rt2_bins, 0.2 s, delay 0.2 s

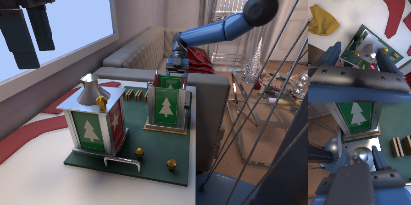R 314 -258 856, 18 69 -70, 97 -25 0, 64. L 630 73 1097, 3 -2 -100, 18 -98 3, 94. Base. Camera 439 402 1179, -5 -86 -51, -100 6 0

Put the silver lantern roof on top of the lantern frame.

0 129 129 127 128 128 128 171 128 128 128 128 128 128 0 128 128 128
